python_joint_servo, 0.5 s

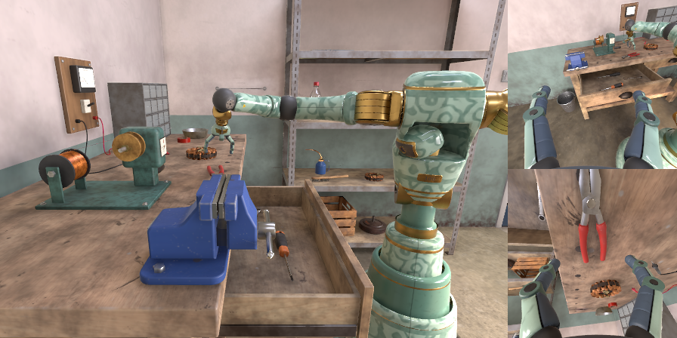R joints 106 107 -91 81 -115 104 -152, 162 -614 964, -25 -25 -94, 53 -84 9, 69, tips 0 -40 97, 0 40 97. L joints 47 33 11 125 -72 88 -111, 331 123 1152, 21 -96 -21, -97 -18 -17, 83, tips 0 50 96, 0 -49 97. Torso joints 338. Camera 992 -191 1162, -90 -33 -27, -34 94 0
right.servo_j([1.854, 1.863, -1.593, 1.406, -2.004, 1.814, -2.651])
right.gripper.move(0.069)
right.move_thumb(0.000, -0.040, 0.097)
right.move_index(0.000, 0.040, 0.097)
left.servo_j([0.814, 0.577, 0.192, 2.184, -1.248, 1.543, -1.935])
left.gripper.move(0.083)
left.move_thumb(0.000, 0.050, 0.096)
left.move_index(0.000, -0.049, 0.097)
torso.move(0.338)

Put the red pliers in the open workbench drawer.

right.servo_j([1.826, 1.876, -1.663, 1.379, -1.979, 1.712, -2.649])
right.move_index(0.000, 0.039, 0.097)
